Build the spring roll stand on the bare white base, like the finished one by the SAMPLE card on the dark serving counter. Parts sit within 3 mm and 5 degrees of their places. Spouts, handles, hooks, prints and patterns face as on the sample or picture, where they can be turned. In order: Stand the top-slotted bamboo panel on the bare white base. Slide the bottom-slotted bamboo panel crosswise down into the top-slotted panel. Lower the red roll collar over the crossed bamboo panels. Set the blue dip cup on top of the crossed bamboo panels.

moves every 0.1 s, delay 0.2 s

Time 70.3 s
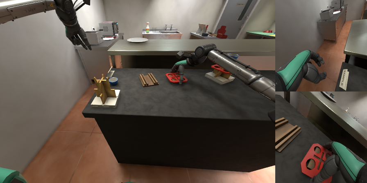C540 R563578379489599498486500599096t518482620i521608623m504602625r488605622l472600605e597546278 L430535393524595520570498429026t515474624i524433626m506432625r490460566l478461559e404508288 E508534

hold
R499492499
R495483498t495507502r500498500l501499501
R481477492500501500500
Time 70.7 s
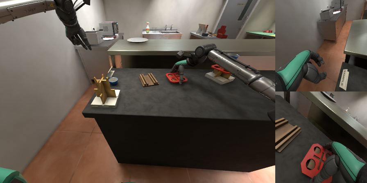C540 R563578379489599498486501599096t517482620i521609623m504602625r488605622l472599605e597545278 L430535393524595520570498429026t515474624i524433626m506432625r490460566l478461559e404508288 E508534

R465477484500502500500e500490501
R455478478500502500500e500490501
R452478477500503500500
R451480477500503500500t499507502r500497501
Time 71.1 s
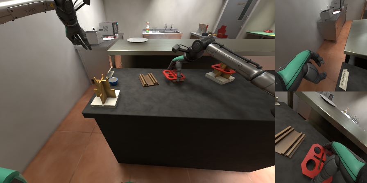C540 R551569374489599498488500599096t514481620i521609623m504602625r488605621l472600605e597542278 L430535393524595520570498429026t515474624i524433626m506432625r490460566l478461559e404508287 E508534

R451479478500503500500
R451479478499502500500
R451479477499502500500
R451479477500503500500e480485511
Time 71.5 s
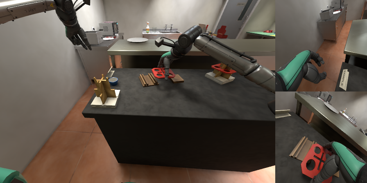C540 R532561365489599499492500600096t515481620i521609623m504602625r488605621l472600605e593538281 L430535393524595520570498429026t515474624i524433626m506432625r490460566l478461559e404508287 E508534

R451479477500503500500
R451479477500503500500
R451480477500503500500
R451480477
